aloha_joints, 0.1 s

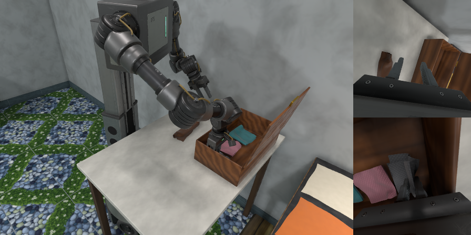R joints 59 17 -90 76 -70 -26 -12, 489 -124 58, 1 4 -100, -40 -92 -5, 14. L joints -1 27 -40 139 -31 -103 -28, 344 189 181, 53 10 -84, 83 -27 49, 45. Torso joints 916. Base. Camera 563 -957 822, -27 78 -57, 94 35 4
[-0.012, 0.469, -0.695, 2.420, -0.540, -1.805, -0.492, 0.41, 1.029, 0.293, -1.571, 1.332, -1.226, -0.448, -0.212, 0.13, 0.916, 0.000, 0.000, 0.000]

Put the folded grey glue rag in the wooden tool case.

[-0.012, 0.470, -0.695, 2.420, -0.540, -1.804, -0.492, 0.41, 1.035, 0.274, -1.580, 1.315, -1.252, -0.452, -0.199, 0.22, 0.916, 0.000, 0.000, 0.000]
